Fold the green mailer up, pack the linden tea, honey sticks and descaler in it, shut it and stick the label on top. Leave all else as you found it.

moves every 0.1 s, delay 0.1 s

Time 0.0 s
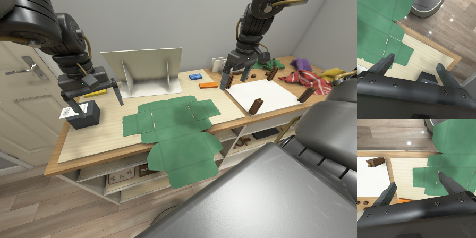C548 R555574367500600500414500449110e598490323 L434574329500600500414500449110e425481264 E469548

hold
R500497500 L500497500
R500490500e500491500 L500490500e500491500
R500482500e500482500 L500482500e500482500
R499474499e500475499 L500475499e500476499
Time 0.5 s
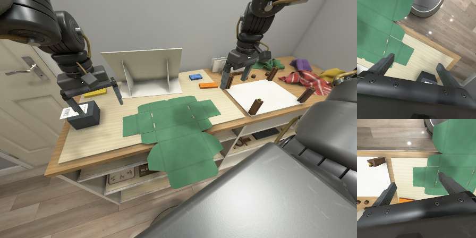C548 R555574367500600500414500449110e598491323 L434574329500600500414500449110e425482263 E469548

R500474499e499476498 L500474499e501476499
R500474500e499476499 L500474500e501477499
R500477500e500478500 L500477500e500478500
R500481500e501480501 L500482500e499479501
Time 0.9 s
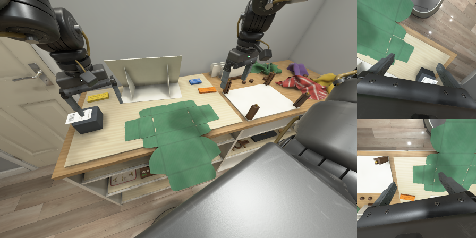C548 R555572367500600500414500449110e598491323 L434572329500600500414500449110e425481263 E469548

R500488500e501484503 L500488500e499483502
hold
hold
hold
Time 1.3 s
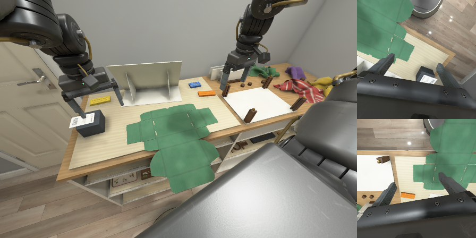C548 R555575367500600500414500449110e598490323 L434575329500600500414500449110e425481264 E469548

hold
hold
L493501495500485500460
L487504491500471500460
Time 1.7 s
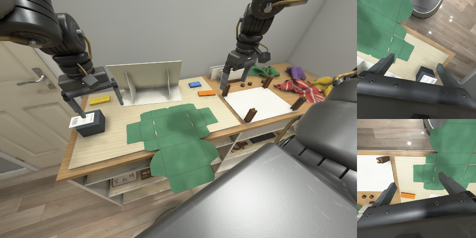C548 R555574367500600500414500449110e598490323 L434574329500600500415500448110e425481264 E469548

L484506488500463500460e474504496
L484507488500463500460e466509498
L484506488500463500460e465511499
L484506489500464500460e466512499
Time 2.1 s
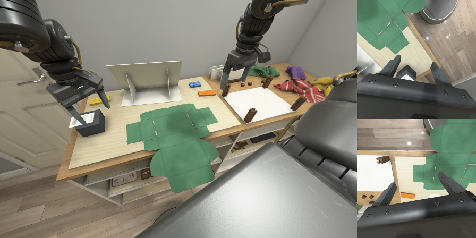C548 R555574367500600500414500449110e598490323 L428577325500600500451500413071e415483263 E469548

L485506489500463500460e469513498
L485506489500463500460e473511497
L484506488500463500465
L485506488500464500500
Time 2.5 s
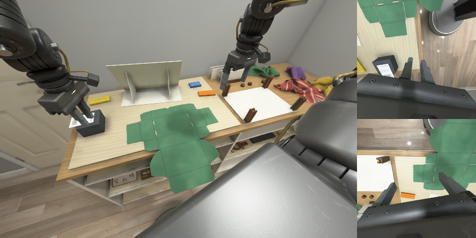C548 R555574367500600500414500449110e598490323 L421579320500600500501500400014e402488262 E469548

L485506488499463500500
L485505489499463500500
L484506489500463500500
L484506489500463500500
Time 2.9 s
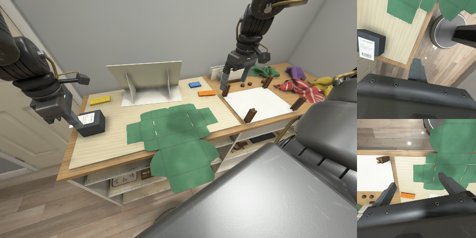C548 R555575367500600500414500449110e598490323 L415582316500600500551500414000e394491259 E469548

L485506488500463500500
L485506489500463500500
L485506489500464500500e486506491
L484506489500463500500
